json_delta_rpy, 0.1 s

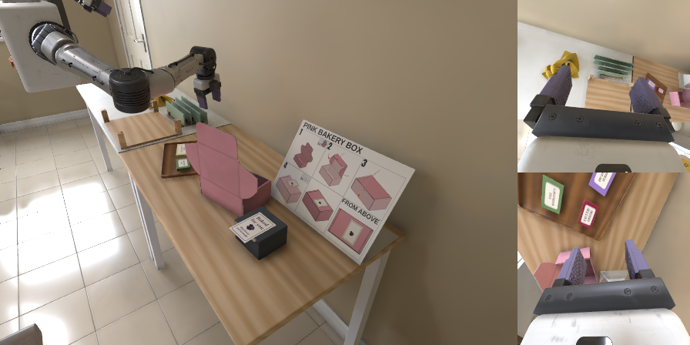R 474 -440 1059, 14 11 -98, 96 24 16, 63. L 358 359 1333, 80 -15 -58, -6 -98 18, 94. Base. Camera -70 -1465 1449, 52 67 -53, 79 -61 0

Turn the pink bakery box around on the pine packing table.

{"right": {"position": {"x": -0.9, "y": -12.8, "z": -7.9}, "rotation": {"roll": -1.5, "pitch": 0.1, "yaw": -0.2}, "grip": 0.64}}
